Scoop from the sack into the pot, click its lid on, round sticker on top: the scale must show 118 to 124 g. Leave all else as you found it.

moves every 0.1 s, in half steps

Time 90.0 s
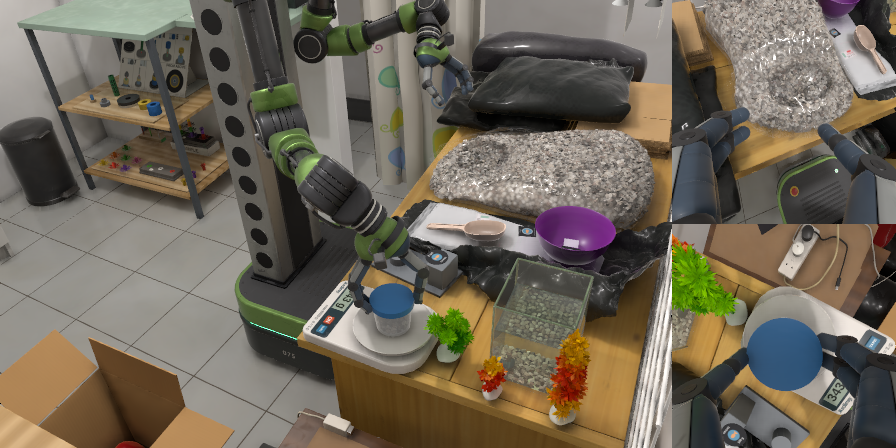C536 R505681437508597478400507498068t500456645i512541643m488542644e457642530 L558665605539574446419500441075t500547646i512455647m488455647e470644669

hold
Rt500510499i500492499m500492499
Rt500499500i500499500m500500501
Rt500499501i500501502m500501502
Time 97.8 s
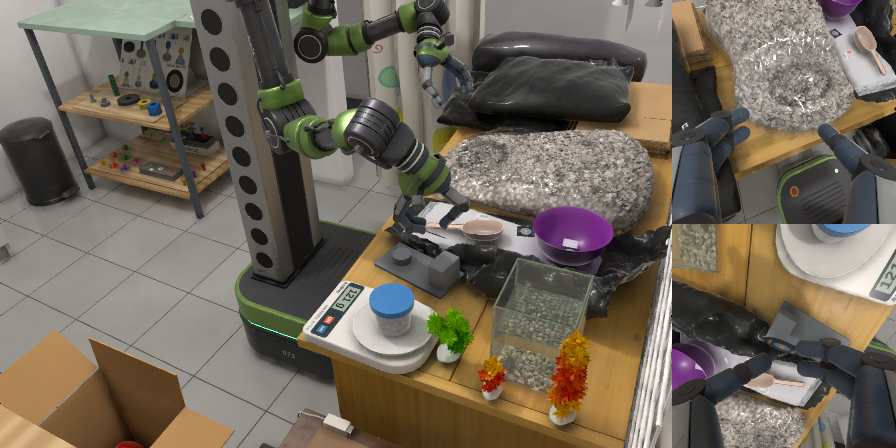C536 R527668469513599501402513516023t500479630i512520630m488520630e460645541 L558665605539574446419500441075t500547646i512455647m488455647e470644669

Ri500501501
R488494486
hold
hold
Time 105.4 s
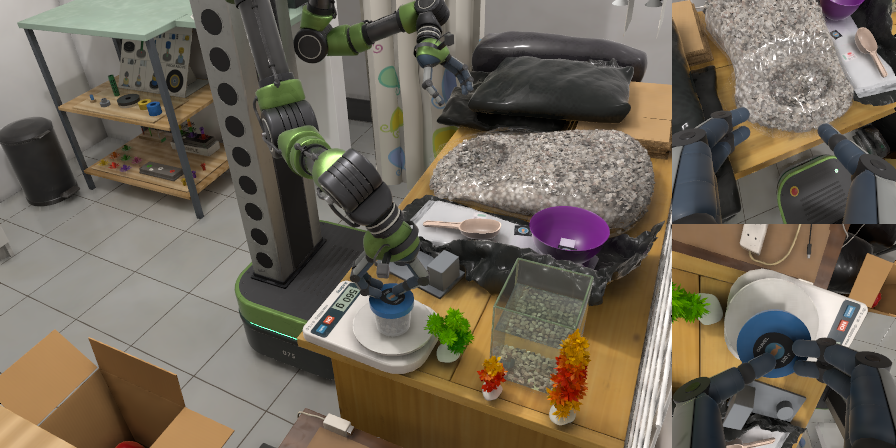C536 R504679440489599501402489516016t500484629i512517631m488516631e462637521 L558665605539574446419500441075t500547646i512455647m488455647e469644669

R496508502502500501500i500499499
hold
R498506503
Rt500498502
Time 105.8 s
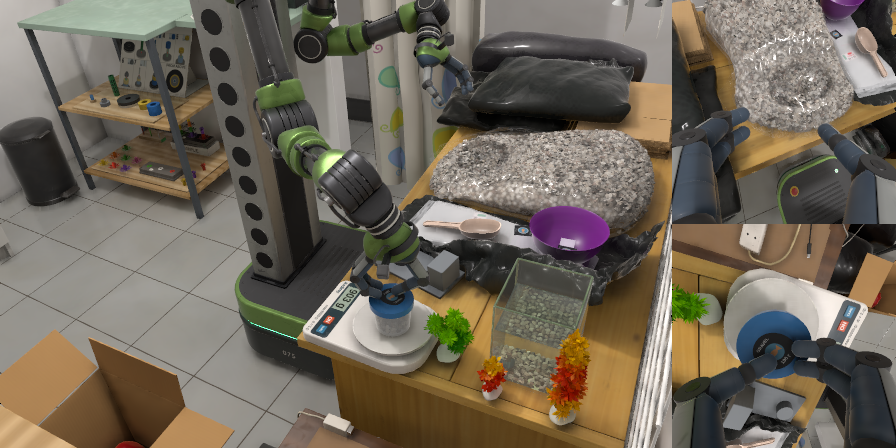C536 R504679440489599502402488516015t500484628i512516630m488516631e462637521 L558665605539574446419500441075t500547646i512455647m488455647e470644669

hold
Rt500497503
hold
hold
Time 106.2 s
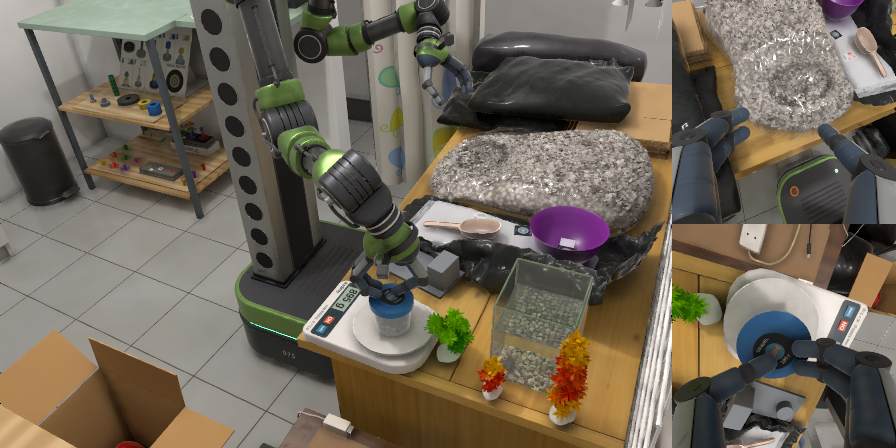C536 R504679440489599502402488516015t500484628i512516630m488516631e462637521 L558665605539574446419500441075t500547646i512455647m488455647e470644669

Rt500496503
R496504502t500486503i500509500m500508499
R493504502t500482503i500510500m500510499
R492504504t500481503m500508500
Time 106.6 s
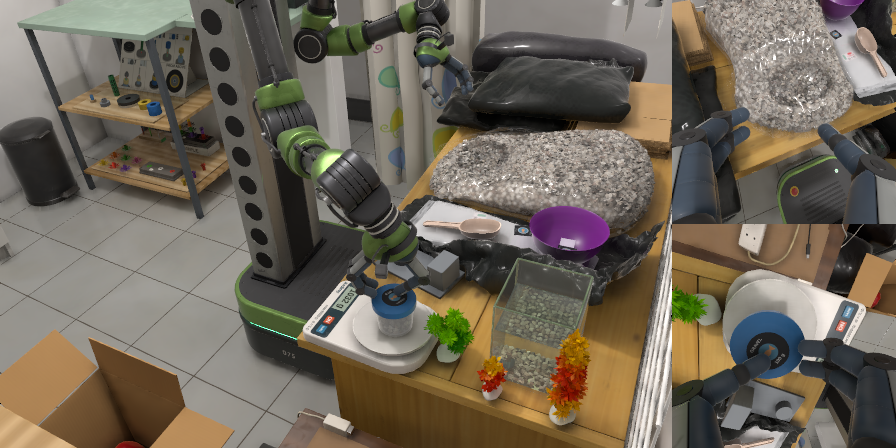C536 R503679440489599502402488516030t500476629i512523630m488523630e462637521 L558665605539574446419500441075t500547646i512455647m488455647e470644669

R492506504t500484502
R492506504t500488502
R492506504t500491503
R491506506t500494503
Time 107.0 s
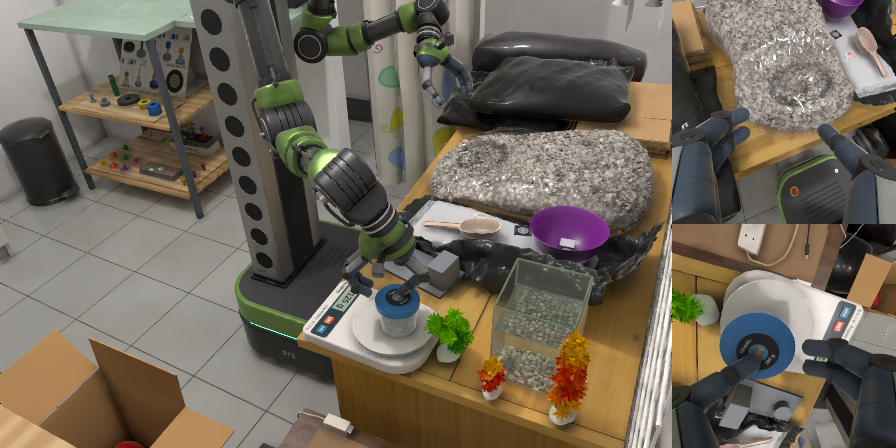C536 R502678440489599502402489516041t500468629i512526630m488526631e461637521 L558665605539574446419500441075t500547646i512455647m488455647e470644669

R491506506t500496503
R491504506t500498503
R492498504t500499502
R495490504t500501502
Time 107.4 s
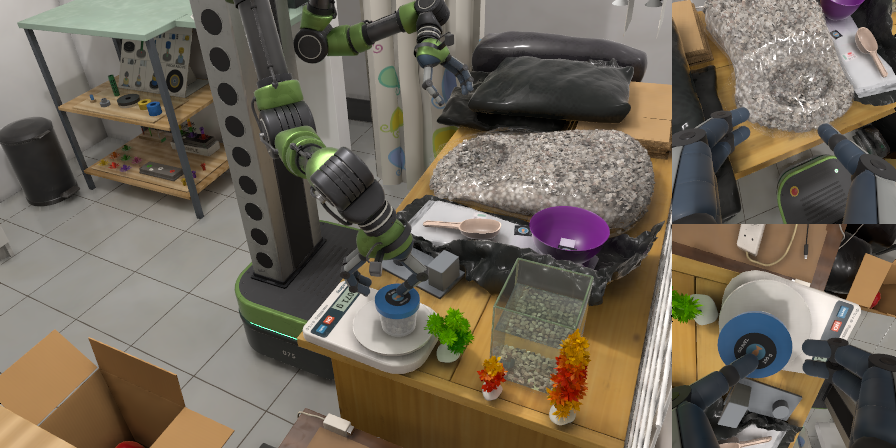C536 R501678440489599502402489516043t500466631i512526630m488526631e461637521 L558665605539574446419500441075t500547646i512455647m488455647e470644669

R495478504t500503501
R498462503t500505501
R499446502t500505499
R500444503t500504498
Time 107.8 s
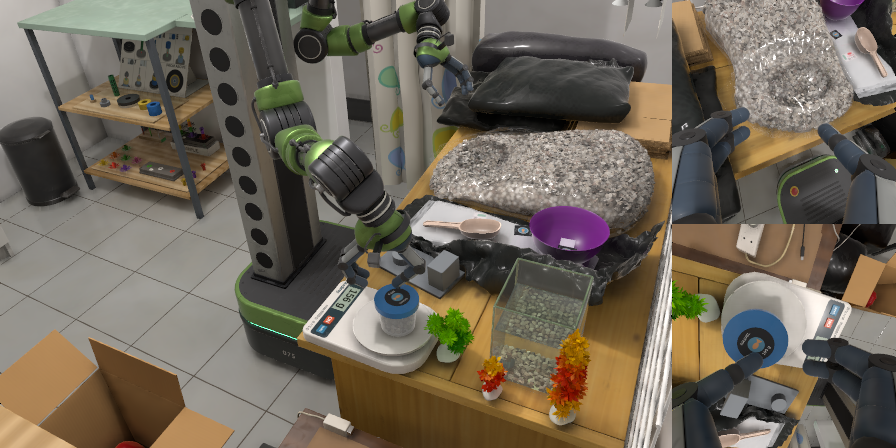C536 R501672440488599502402488516038t500471631i512526630m488526631e461637521 L558665605539574446419500441075t500547646i512455647m488455647e470644669

R500452503
R500468503
R499482502
hold
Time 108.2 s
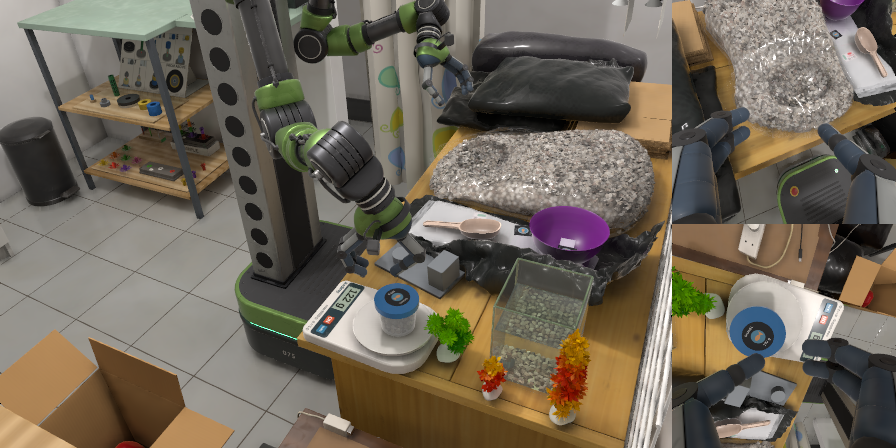C536 R501667440488599502402488516036t500472630i512526630m488526631e462636519 L558665605539574446419500441075t500547646i512455647m488455647e469644669

hold
hold
R498494506496496499500t500496500i500504500m500504500
R493488510490492497500t500488509i500513509m500513509
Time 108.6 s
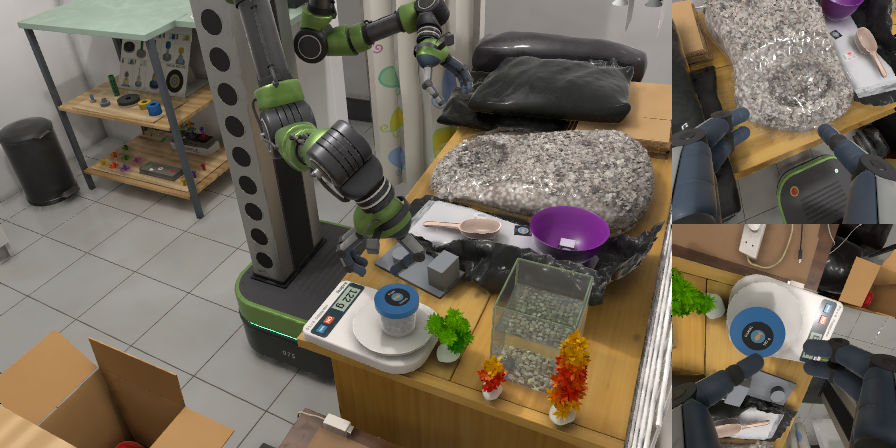C536 R500667440488599501402488515040t500470630i512528631m488528631e462636519 L558665605539574446419500441075t500547646i512455647m488455647e469644669

R487478518479486495500t500484514i500512513m500513513
R480470525469478492500t500488512
R475462531458472489500i500504506m500505506
R470456538451466489500i500504503m500504503
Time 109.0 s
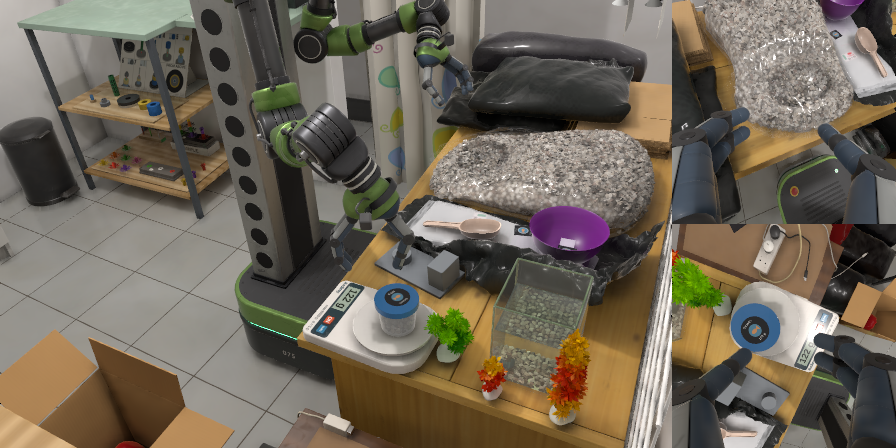C536 R497662443494598482400495504068t500456644i512540644m488541644e458641527 L558665605539574446419500441075t500547646i512455647m488455647e469644669

R467450538448464487500
R466450540445462487500
R466450540446462485500
R466452540446462485500
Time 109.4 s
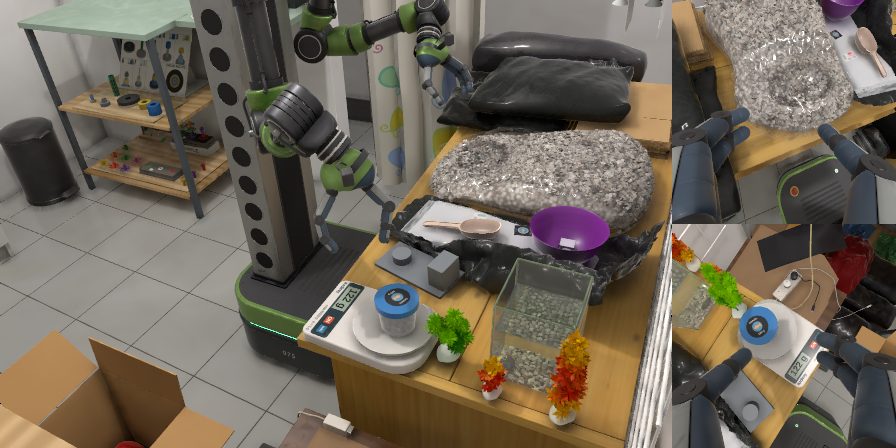C536 R492654449509588453401501483070t500456644i512543645m488543645e452646543 L558665605539574446419500441075t500547646i512455647m488455647e470644669

R468454536449466488500
R472460532455470490500
R478468523466478492500
R484478515478484493500
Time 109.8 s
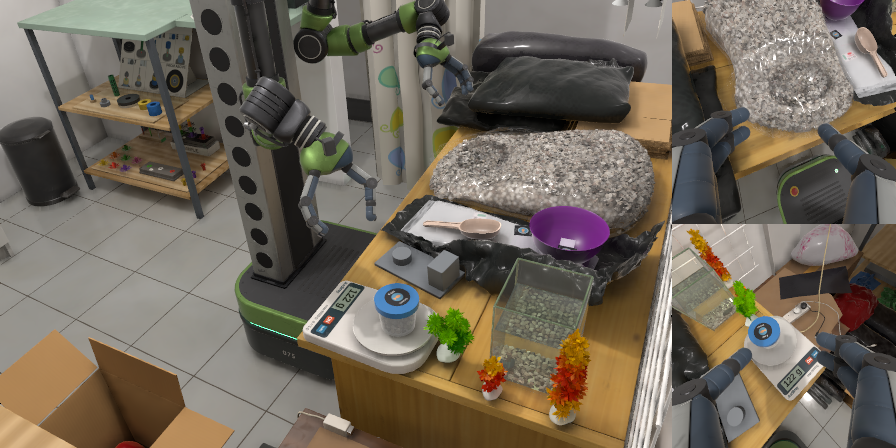C536 R488647453523573436406500467070t500456644i512543645m488543645e447649557 L558665605539574446419500441075t500547646i512455647m488455647e470644669

R491488509
R496494505494496498500
hold
hold
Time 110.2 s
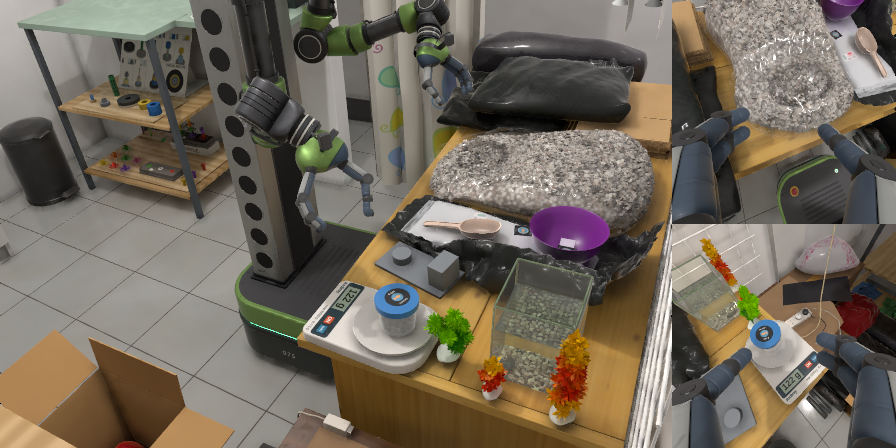C536 R488646454525570434407500464070t500456644i512543645m488543645e447649559 L558665605539574446419500441075t500547646i512455647m488455647e470644669

hold
hold
hold
hold
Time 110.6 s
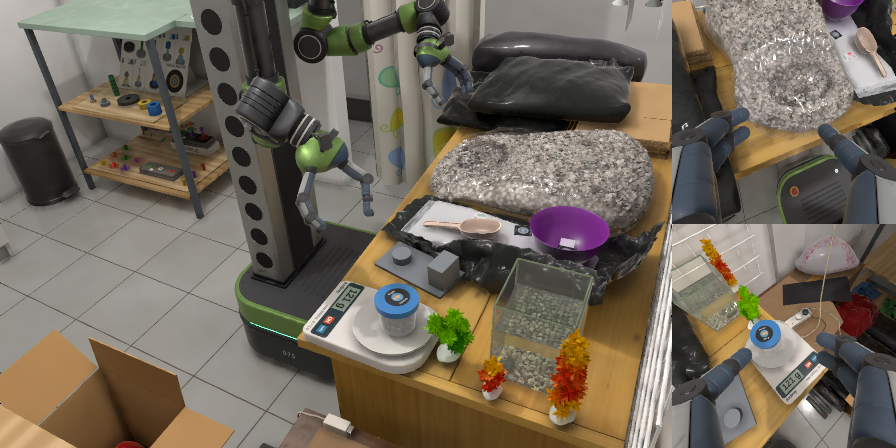C536 R488646454525570434407500464070t500456644i512543645m488543645e446649559 L558665605539574446419500441075t500547646i512455647m488455647e470644669

hold
hold
hold
hold
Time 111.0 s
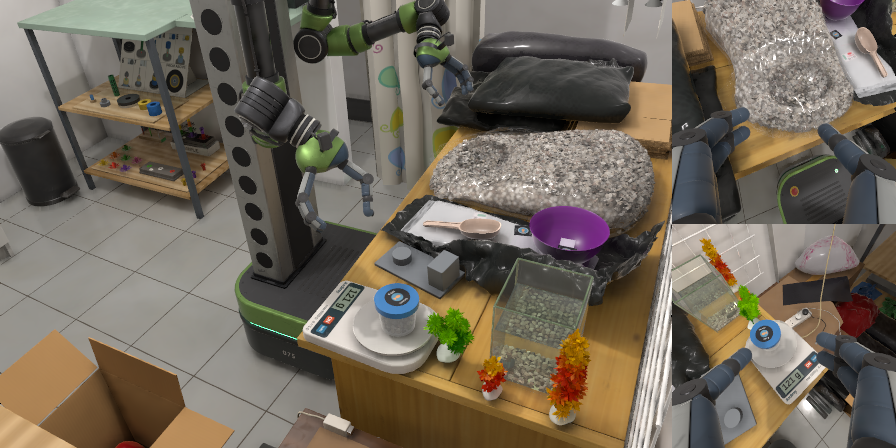C536 R488646454525570434407500464070t500456644i512543645m488543645e447649559 L558665605539574446419500441075t500547646i512455647m488455647e470644669

done
